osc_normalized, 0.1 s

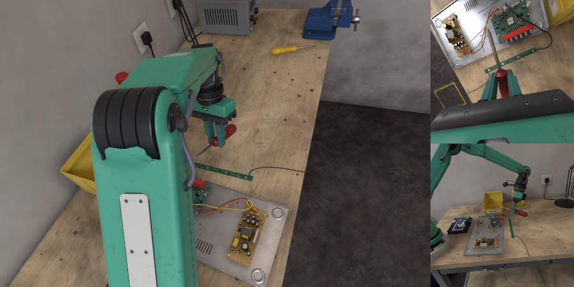R 458 126 127, -27 -8 -96, 20 97 -13, 21. Camera 92 -101 658, 52 34 -78, 35 -92 -16

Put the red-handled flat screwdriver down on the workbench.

[0.080, -0.003, -0.035, 0.058, -0.022, 0.218, 1.00]
